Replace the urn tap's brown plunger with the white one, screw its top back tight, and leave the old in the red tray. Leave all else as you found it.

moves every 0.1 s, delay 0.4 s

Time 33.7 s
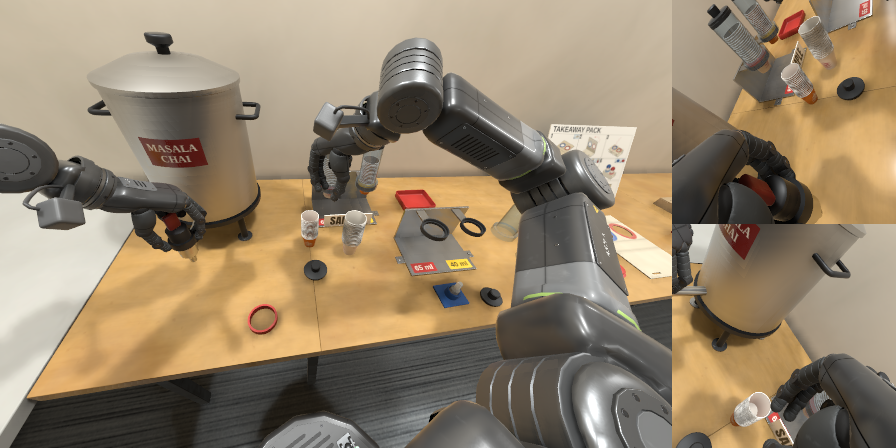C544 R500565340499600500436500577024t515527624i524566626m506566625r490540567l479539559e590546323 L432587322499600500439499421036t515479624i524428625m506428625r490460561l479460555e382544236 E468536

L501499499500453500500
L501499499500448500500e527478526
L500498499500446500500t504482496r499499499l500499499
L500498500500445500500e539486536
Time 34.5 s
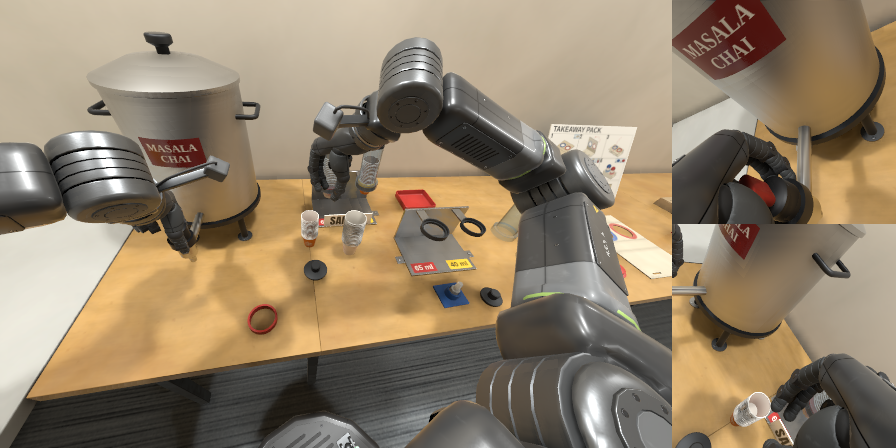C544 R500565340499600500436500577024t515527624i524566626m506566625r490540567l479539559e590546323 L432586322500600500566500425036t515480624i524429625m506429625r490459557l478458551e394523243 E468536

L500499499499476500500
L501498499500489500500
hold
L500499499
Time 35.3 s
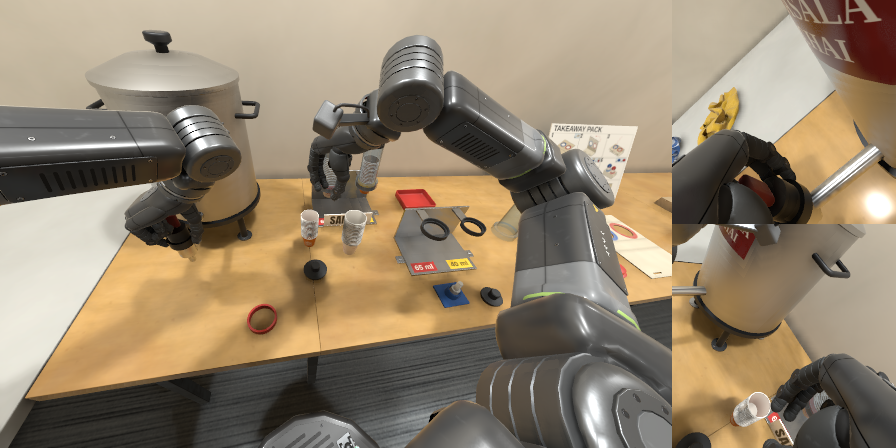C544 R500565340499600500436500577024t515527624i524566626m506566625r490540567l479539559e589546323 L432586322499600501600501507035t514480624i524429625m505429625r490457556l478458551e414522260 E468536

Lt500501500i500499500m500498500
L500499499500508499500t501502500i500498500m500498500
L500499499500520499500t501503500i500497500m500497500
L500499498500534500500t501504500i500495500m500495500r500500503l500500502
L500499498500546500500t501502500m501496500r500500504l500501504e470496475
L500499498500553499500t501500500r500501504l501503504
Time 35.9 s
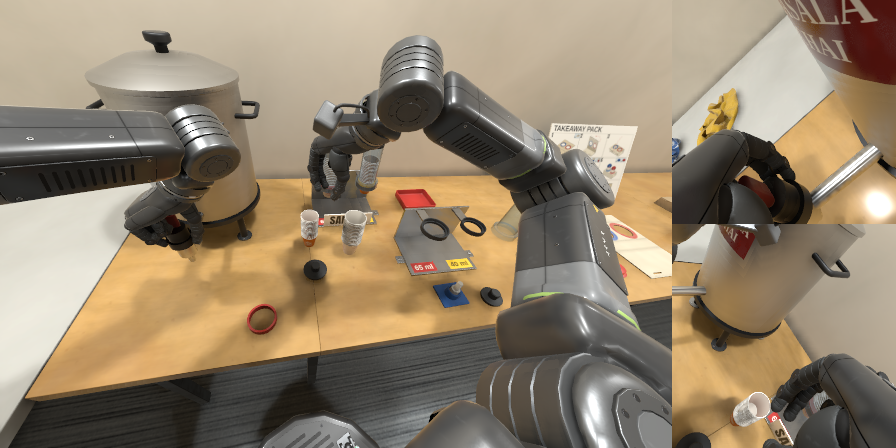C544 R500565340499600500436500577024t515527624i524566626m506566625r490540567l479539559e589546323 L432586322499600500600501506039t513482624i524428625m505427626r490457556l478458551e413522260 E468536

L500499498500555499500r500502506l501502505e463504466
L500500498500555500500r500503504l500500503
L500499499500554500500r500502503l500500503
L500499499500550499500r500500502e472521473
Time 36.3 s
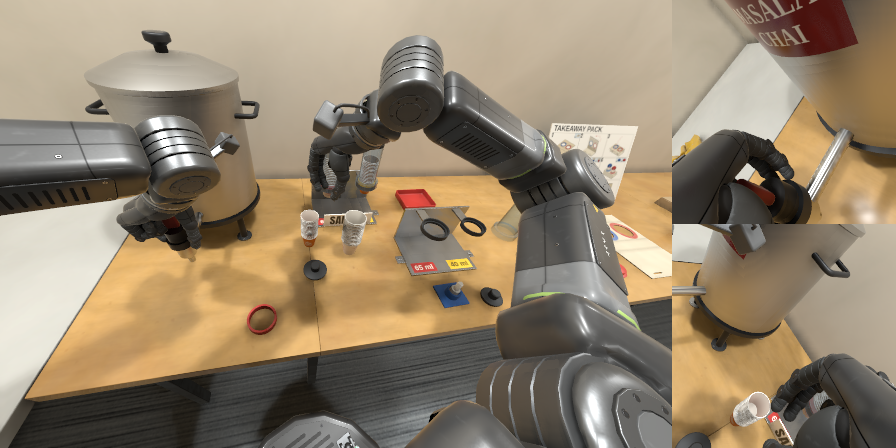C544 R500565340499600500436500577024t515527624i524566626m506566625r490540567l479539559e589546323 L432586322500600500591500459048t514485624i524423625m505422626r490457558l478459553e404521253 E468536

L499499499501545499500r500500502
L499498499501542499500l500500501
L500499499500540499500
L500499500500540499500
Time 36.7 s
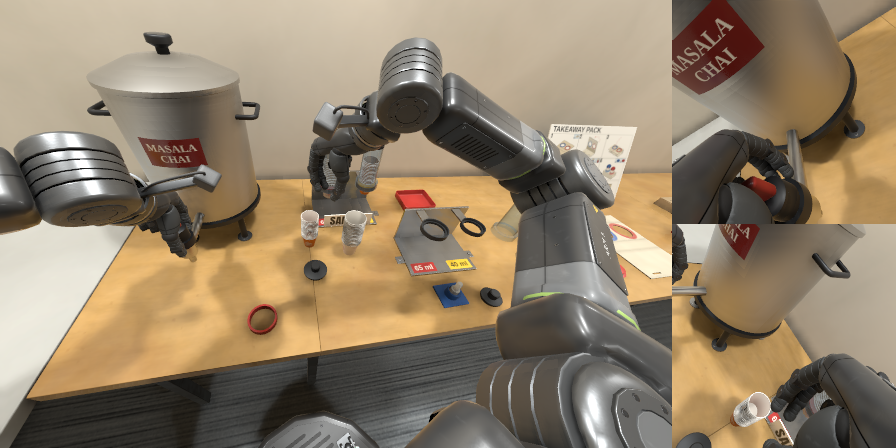C544 R500565340499600500436500577024t515527624i524566626m506566625r490540567l479539559e590546323 L432586322499600499532500405048t515485624i524422625m506421626r490460564l478460558e389526239 E468536

L500499500500542500500e497543511
L499499499500546500500l501500500e504551521
L498501498500550500500
L499500499500552500500
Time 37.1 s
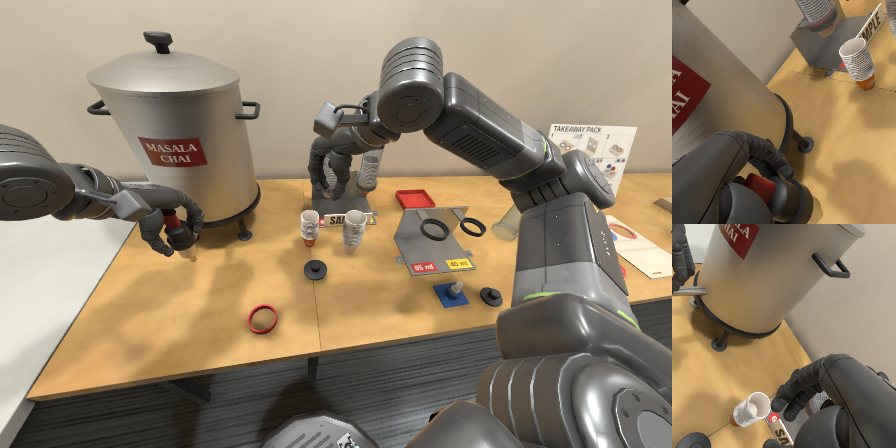C544 R500565340499600500436500577024t515527624i524566626m506566625r490540567l479539559e590546323 L432586322499600500475500403048t515485624i524422625m506421626r490460566l478461559e382535233 E468536

L501498499501552500500
L502499499501544500500
L500499499500532500500e524492525
L499499498500518501500
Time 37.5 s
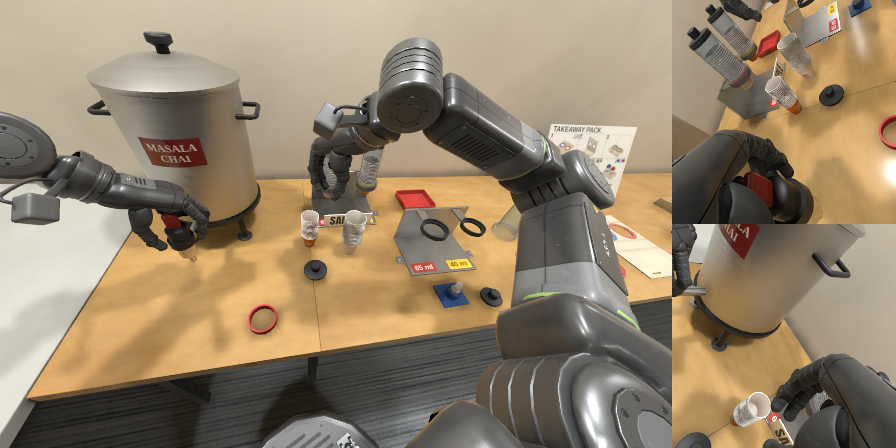C544 R500565340499600500436500577024t515527624i524566626m506566625r490540567l479539559e590546323 L432586322500600499421500439048t515485624i524422625m506421626r490460566l479461559e384552241 E468536

hold
L500499498500501500500
hold
hold
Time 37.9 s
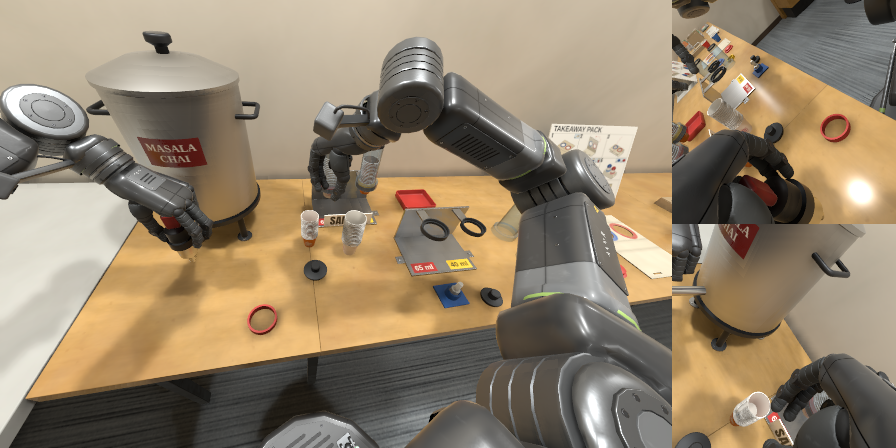C544 R500565340499600500436500577024t515527624i524566626m506566625r490540567l479539559e590546323 L432586322501600500400501508048t515485624i524422625m506421626r490460566l479461559e395553254 E468536

hold
L499499499
Lt500494500i500506500m500506500
Lt500489500i500511500m500512500
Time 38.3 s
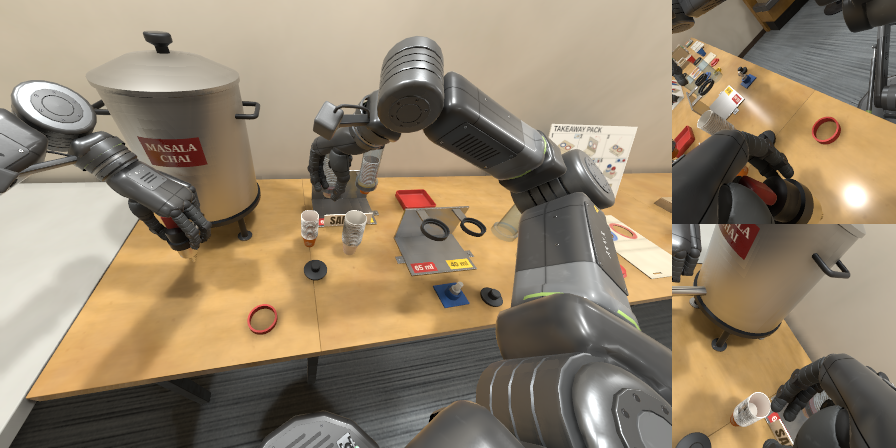C544 R500565340499600500436500577024t515527624i524566626m506566625r490540567l479539559e590546323 L432586322501600500401501514048t515485624i524422625m506421626r490460566l479461559e396552255 E468536

L500499499500493500500t500488500i500512500m500513500
L500499499500481501500t500499499i499501499m500501499
L499500498500467501500t501491498i498502499m500501498r500500498l500500499
L498500498501454500500t502484496i498505498m500504497r500500497l500500497e470497464
L499499499501448500500t502482496i499508498m500507497r500500497
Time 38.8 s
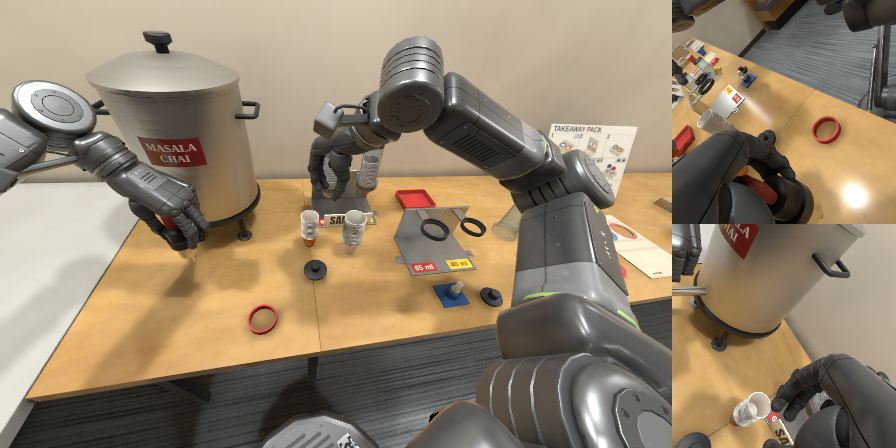C544 R500565340499600500436500577024t515527624i524566626m506566625r490540567l479539559e590546323 L432586322501600500401501513037t515480625i525428626m506428626r490460566l479461559e396552255 E468536

L500498499501449500500i499510498m500509497r500500497l501500497e480478467
L501498499501452499500r500500497e489457472
L501498499500455499500m499508498r500500497l501499498e499450481
L501498499500458499500r500500497l500500498
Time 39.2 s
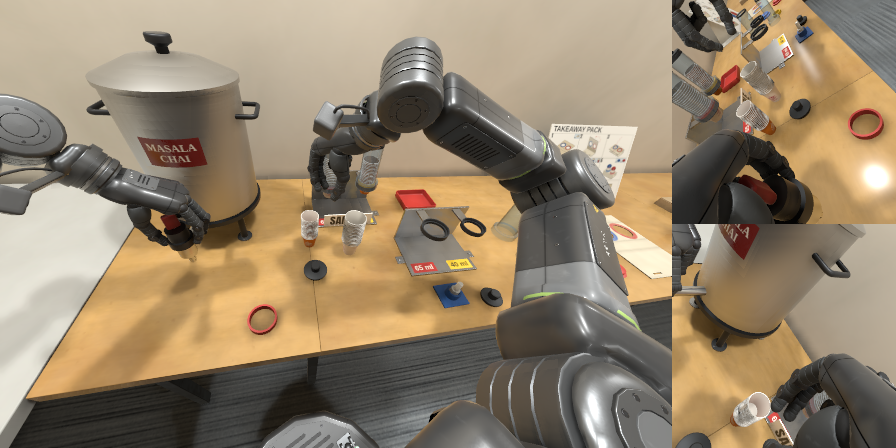C544 R500565340499600500436500577024t515527624i524566626m506566625r490540567l479539559e590546323 L432586322499600500409499459036t515479624i524427625m506427625r490460564l479461557e387552245 E468536

L501498499500460500500e510467498
L500498499500460500500r500499497l500500498
L501498499500458500500e514481511
L501498499500454500500
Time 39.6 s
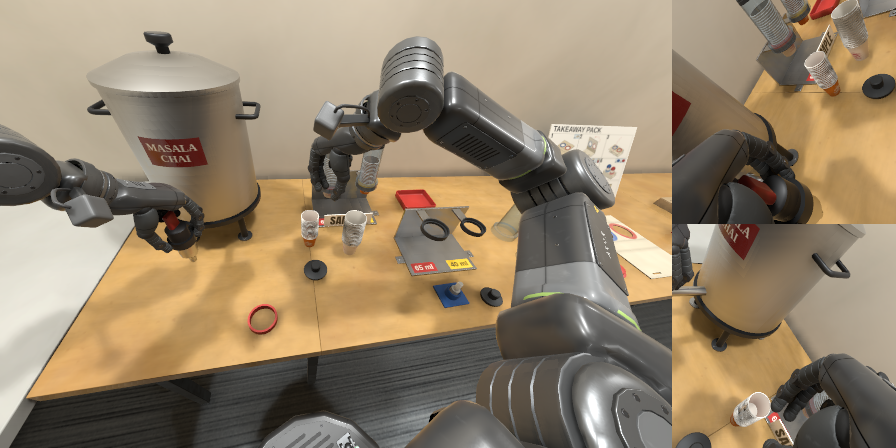C544 R500565340499600500436500577024t515527624i524566626m506566625r490540567l479539559e590546323 L432586322500600500457499410036t514479624i524428625m506428625r490460560l479460555e382537233 E468536

L500498500500448500500t503483497r499499499l500499499
L500498500500445500500e536482533
L500498500500444500500
L500499500500444501500t503482496r500498499l500499499e541493535
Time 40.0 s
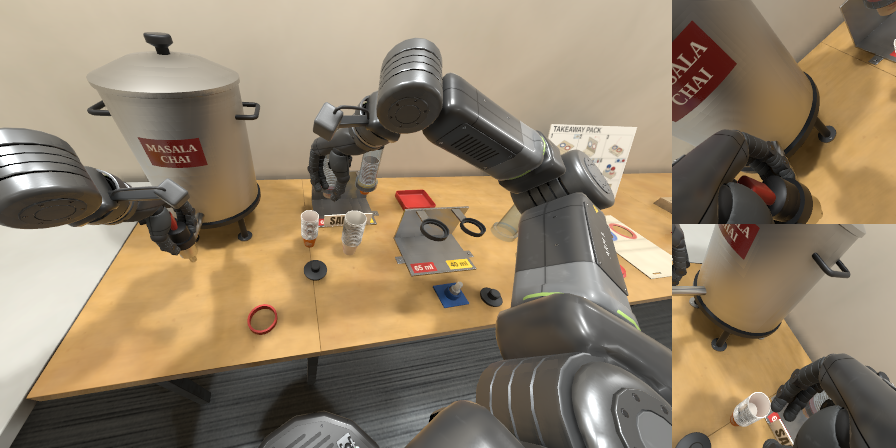C544 R500565340499600500436500577024t515527624i524566626m506566625r490540567l479539559e590546323 L432586322500600500517500401036t514479624i524428625m506428625r490459557l479460552e387525235 E468536

L500499499500444501500
L500498499499453500500
L500499499499464500500
L500499499500478500500
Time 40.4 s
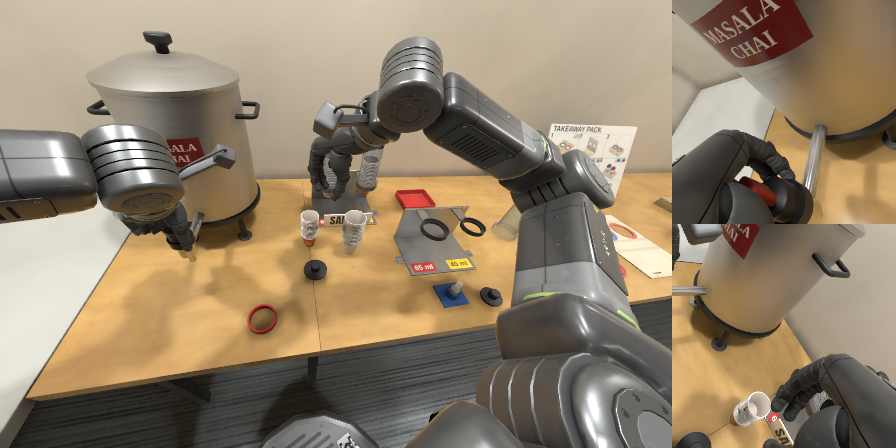C544 R500565340499600500436500577024t515527624i524566626m506566625r490540567l479539559e589546323 L432586322500600500583500444036t514480624i524429625m506429625r490459557l478459552e400519247 E468536

hold
hold
hold
Lt504485497i499507499m500506499
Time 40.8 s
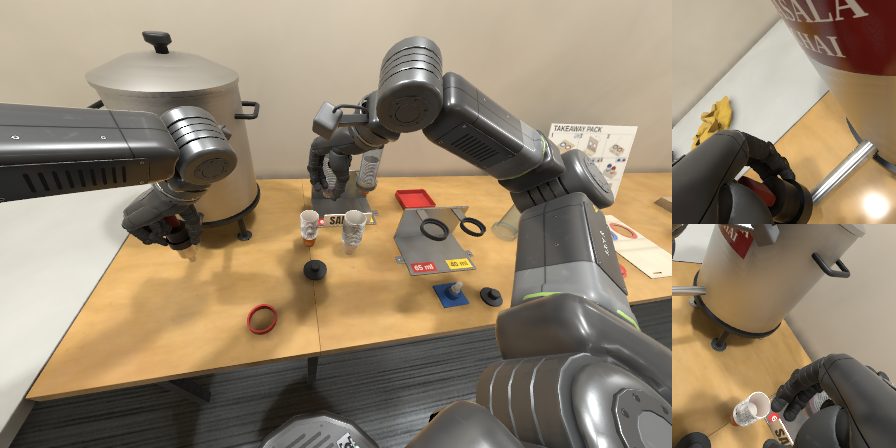C544 R500565340499600500436500577024t515527624i524566626m506566625r490540567l479539559e589546323 L432586322499600500600501503036t513480624i524429625m505429625r490457556l478458551e413520258 E468536

Lt502494499i500503499m500502499
Lt500501500i500499500m500500499
L500499499499502499500t500501500m500499500e502496499
L501499499499512499500t500501500i500498500m500498500e496494494
L501499499500524499500t500501500i500498500m500498500
L500499498500537499500t500504500i500496500m500495500
L499498498500545500500t501503500i500496500m500495500r500501502l500501501
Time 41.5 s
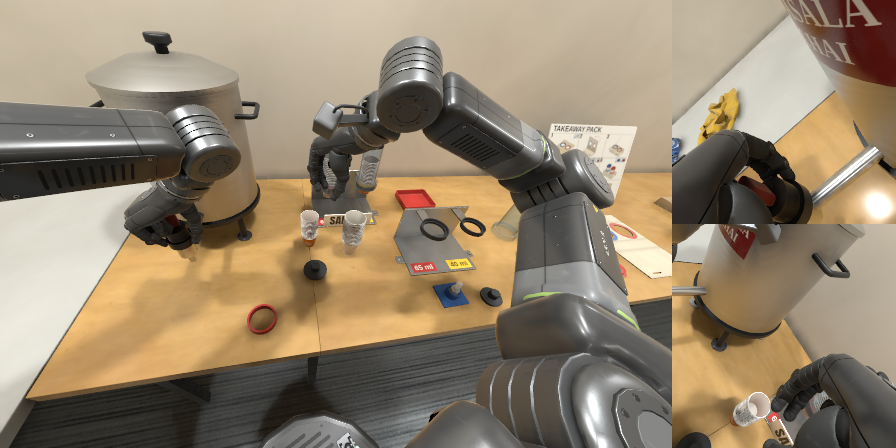C544 R500565340499600500436500577024t515527624i524566626m506566625r490540567l479539559e589546323 L432586322499600501600501506038t513481624i524428625m505428625r490457556l478458551e414521260 E468536

L500499498500549500500t502502500m501497500r500502506l501502505e467499471
L501499499500551499500r500501505l500502504
L500499499500551499500t501500500r500503504l500500504
L500500498500549499500r500502504l501501504e469516472
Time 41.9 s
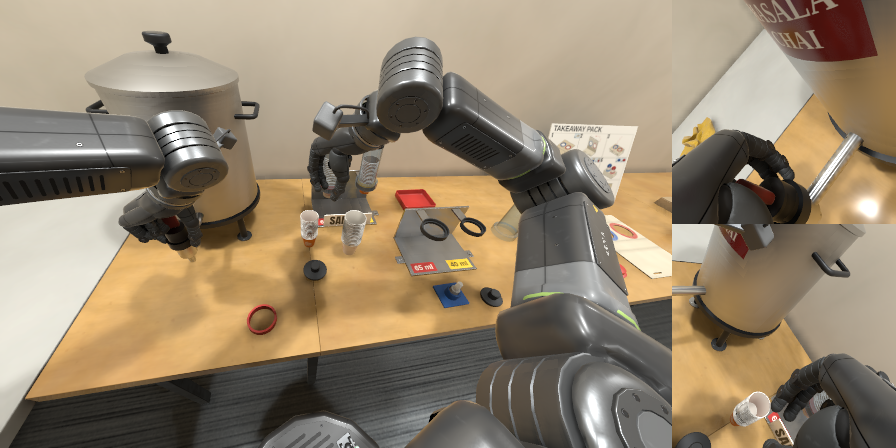C544 R500565340499600500436500577024t515527624i524566626m506566625r490540567l479539559e589546323 L432586322500600500598500481041t513482624i524426625m505426625r490457556l478458551e408518254 E468536

L499499498500548500500l501501504
L499498499501545499500
L499499500501543499500r500499501
L499500499500540499500r500499501
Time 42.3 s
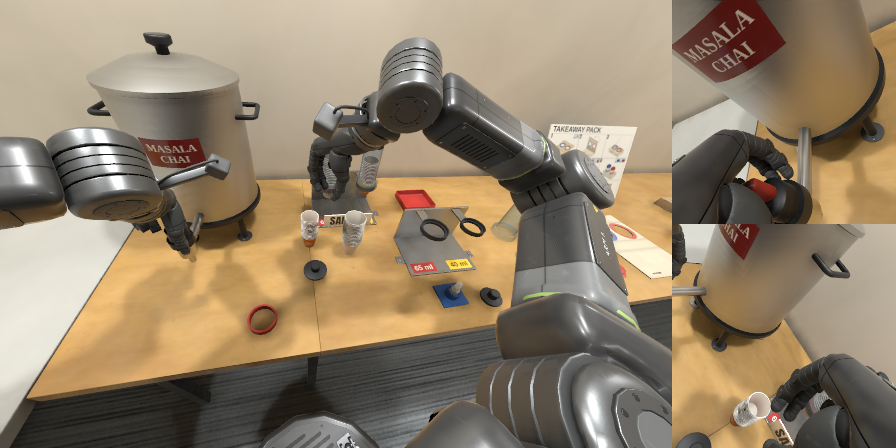C544 R500565340499600500436500577024t515527624i524566626m506566625r490540567l479539559e589546323 L432586322500600500551500414048t515485624i524422625m506422625r490459561l478460555e393521242 E468536

L500499499500540500500r500499501e491532502
L500499500500541500500e494545509
L499499499500543500500e501550518
L499500499500546500500
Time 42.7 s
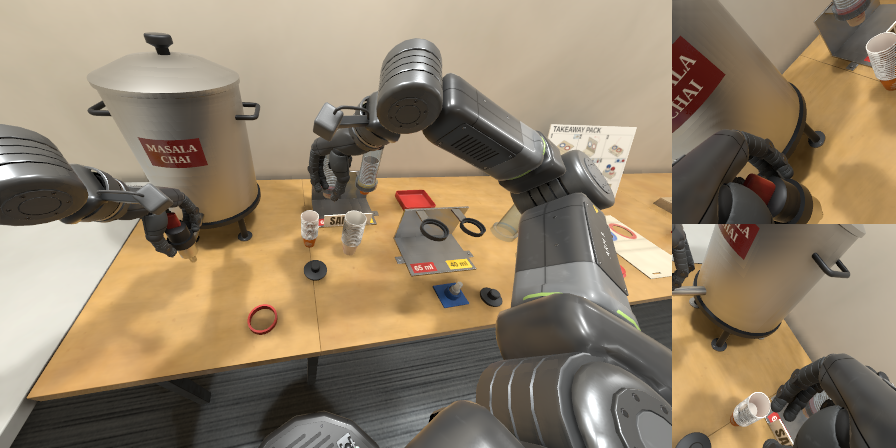C544 R500565340499600500436500577024t515527624i524566626m506566625r490540567l479539559e590546323 L432586322500600500485500401048t515485624i524422625m506422625r490461565l479461559e384530233 E468536

L500500499500549500500
L501499499501543499500
L501499498501533499500
L500499498500520500500
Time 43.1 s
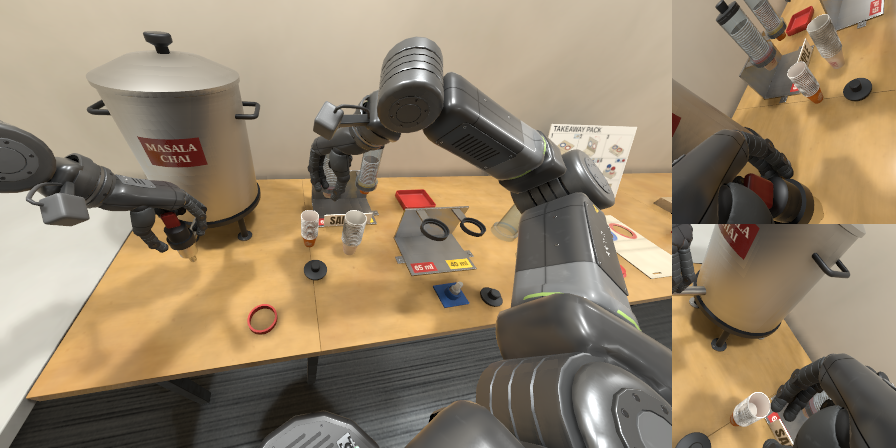C544 R500565340499600500436500577024t515527624i524566626m506566625r490540567l479539559e590546323 L432586322500600500430499428048t515485624i524422625m506422625r490460566l479461559e382547237 E468536

L499499499500507501500
hold
hold
L500499498500500500500
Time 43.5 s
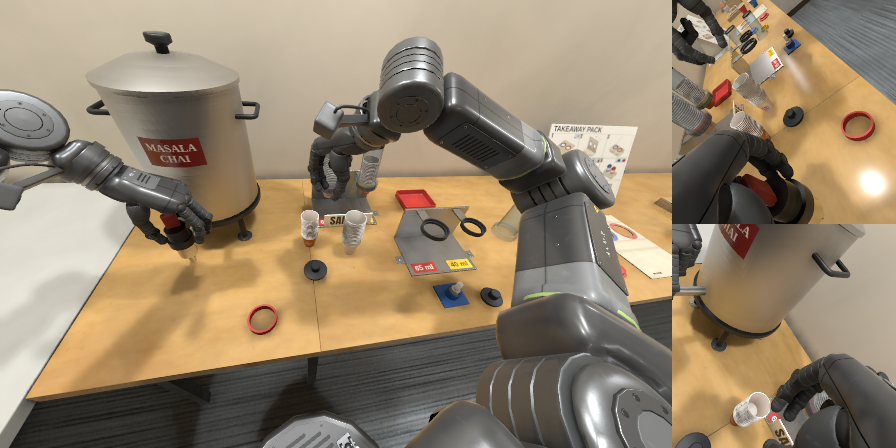C544 R500565340499600500436500577024t515527624i524566626m506566625r490540567l479539559e590546323 L432586322501600500401501483048t515485624i524422625m506422625r490460566l479461559e389553248 E468536

hold
L500499499t500495500i500504500m500504500
Lt500490500i500510500m500510500
L499499499500495500500t500488500i500512500m500512500
L500499499500484500500t500501500m500512500e490497488
L499499498500472501500t501494499i499501499m500501499
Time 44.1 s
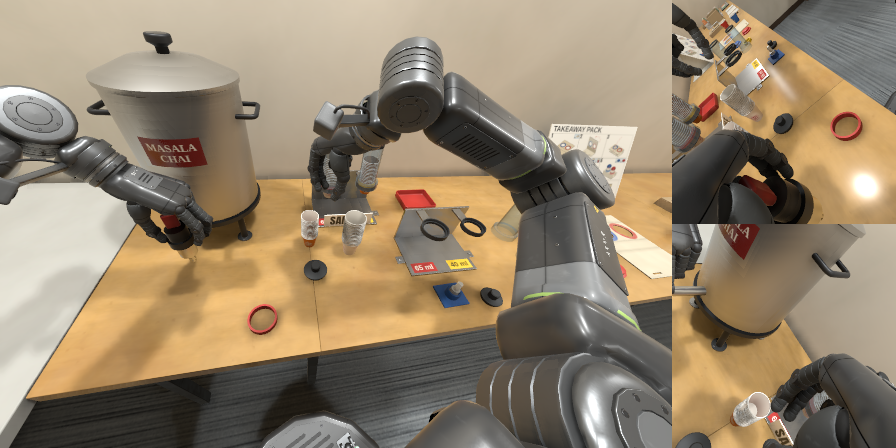C544 R500565340499600500436500577024t515527624i524566626m506566625r490540567l479539559e590546323 L432586322500600500401500489048t515485624i524422625m506422625r490460566l479461559e391553250 E468536

L498499498500461501500t502486497i499502499m500502498r500500497l500499498
L498499498501454500500t503479495i499505498m499504496l501500497e481488470
L500499498501452500500t503482496i499507498m499507497r500500497l501500497
L501499498501454500500t503482496i498510498m499510497r500500497l501499498
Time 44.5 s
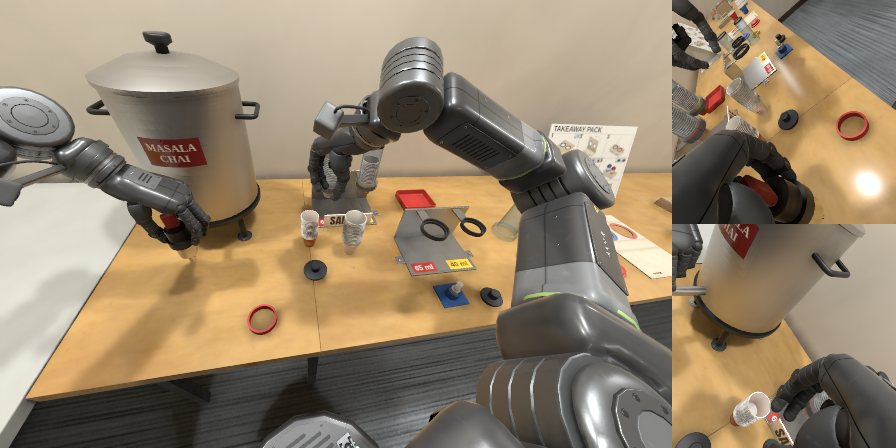C544 R500565340499600500436500577024t515527624i524566626m506566625r490540567l479539559e590546323 L433586322500600500402500479037t514482625i525430626m507430626r490460566l479461559e389553248 E468536

L501498499500456499500i498511498r500500497l501500498
L501498499500457499500r500500497l500500498
L501499499500456500500e507489509
L501499499500452500500i499510498m501508498r500499497l500500498
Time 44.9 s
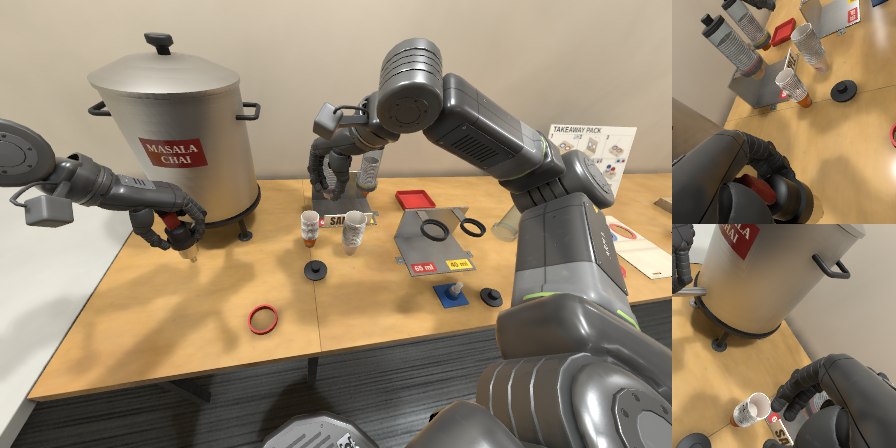C544 R500565340499600500436500577024t515527624i524566626m506566625r490540567l479539559e590546323 L432586322499600500434499425036t514479624i524427625m506428625r490460563l479461557e382548236 E468536

L501498499500450500500
L501498500500448501500
L501498500499448501500r499499499l500499499e531483534
L501497500499448500500e536480534
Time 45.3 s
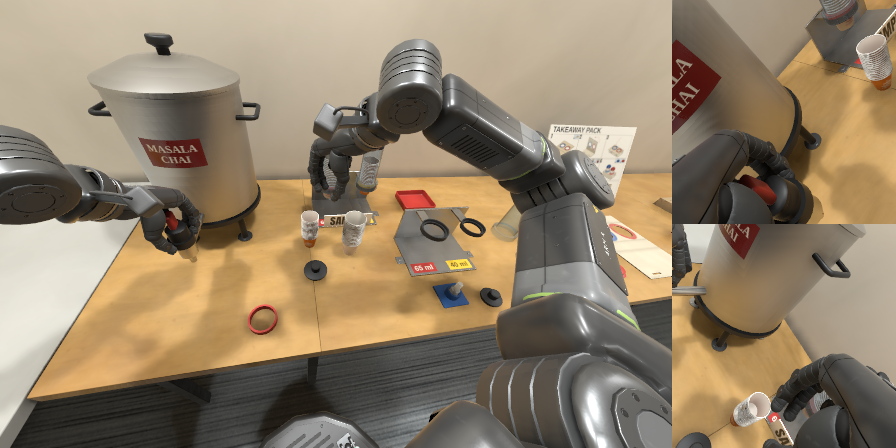C544 R500565340499600500436500577024t515527624i524566626m506566625r490540567l479539559e590546323 L432586322500600500494500400036t514479624i523428625m505429625r490460559l479460554e382541235 E468536

L501497500500448500500
L501497500499448501500r500499499l500499499e541486531
Re500500500 L501497499499455501500e541477523
L500496499500464501500e536477515
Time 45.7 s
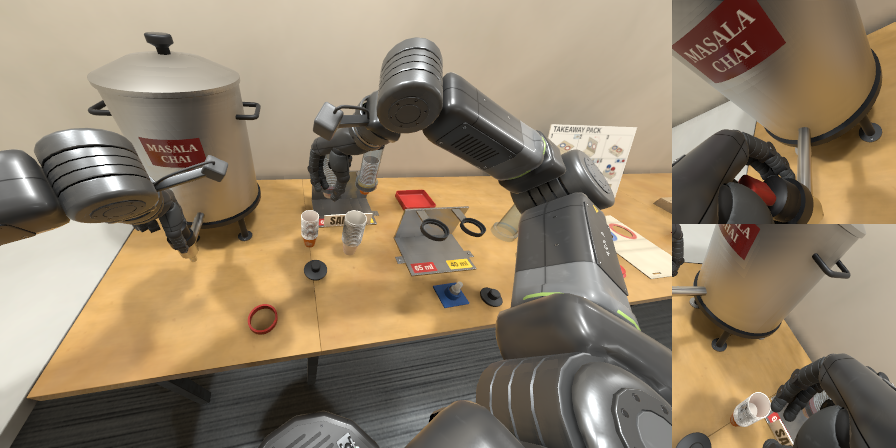C544 R500565340499600500436500577024t515527624i524566626m506566625r490540567l479539559e590546323 L432586322500600500564500423036t514480624i524429625m507429625r490459557l479460552e391535247 E468536

L500496499500477500500e524485509
hold
L500497499499498500500
hold
